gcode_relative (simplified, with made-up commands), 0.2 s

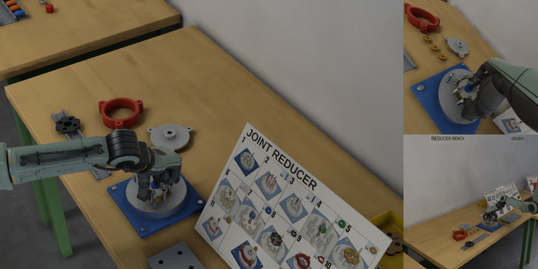R 559 190 867, 0 0 -100, 65 76 0, 32, tips 20 22 132, 21 91 134, 8 54 76, -14 52 68. Base. Camera 616 -888 1975, 4 75 -66, 100 -5 0

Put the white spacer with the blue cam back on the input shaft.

G91 G1 X0.0 Y0.0 Z0.0 A0.0 B0.0 C0.0 S32.2
M100 (thumb) 0.0 -3.0 1.9
M100 (index) -0.1 3.0 1.9
